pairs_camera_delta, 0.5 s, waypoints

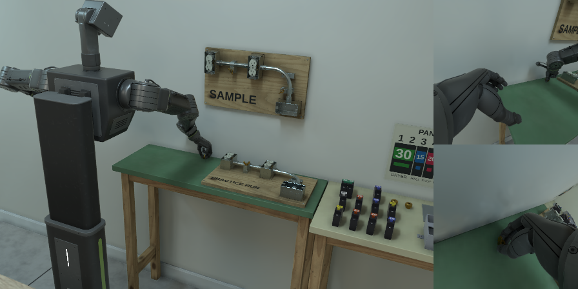R -63 60 2087, -2 93 37, 100 1 5, 7, tips 12 28 104, 20 47 105, 5 48 105, -8 34 49, -18 33 44. L -505 -103 2004, 66 75 5, -44 44 -78, 64, tips 13 -1 104, 18 -78 105, 3 -77 105, -11 -78 102, -23 -79 90. Base. Camera 1717, 3 -93 -36

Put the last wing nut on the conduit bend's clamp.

R: position x=+48 y=-60 z=-65 rotation rx=+0.0 ry=-0.6 rz=+0.1 grip=-7 thumb thumb_x=+2 thumb_y=+12 thumb_z=-4 index index_x=-1 index_y=-5 index_z=-2 middle middle_x=+0 middle_y=-6 middle_z=-2 ring ring_x=-1 ring_y=+2 ring_z=-2 little little_x=+0 little_y=+2 little_z=-2 | L: rotation rx=+0.0 ry=+0.0 rz=-0.1 grip=-1 thumb thumb_x=+0 thumb_y=+0 thumb_z=+0 index index_x=+0 index_y=+0 index_z=+0 middle middle_x=+0 middle_y=+0 middle_z=+0 ring ring_x=+0 ring_y=+0 ring_z=+0 little little_x=+0 little_y=+0 little_z=+1 | base forward=+0 left=+0 turn_left=+0.0
